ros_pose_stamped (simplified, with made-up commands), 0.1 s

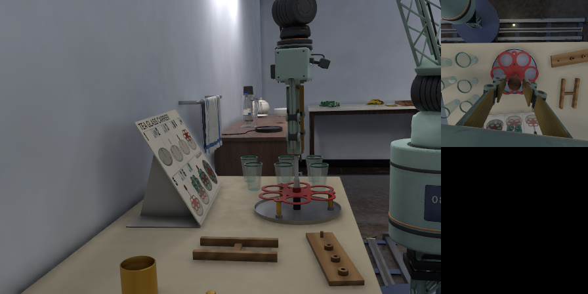R 425 -450 186, 0 0 -100, 99 -12 0, 48. Camera 1535 -396 358, -96 -22 -16, -22 97 -4
pose: {position: {x: 0.4253, y: -0.4497, z: 0.1864}, orientation: {x: -0.747, y: -0.665, z: 0.000, w: 0.002}}
gripper: {position: 0.0485}

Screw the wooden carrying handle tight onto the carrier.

pose: {position: {x: 0.4252, y: -0.4497, z: 0.1864}, orientation: {x: -0.622, y: -0.783, z: 0.000, w: -0.001}}
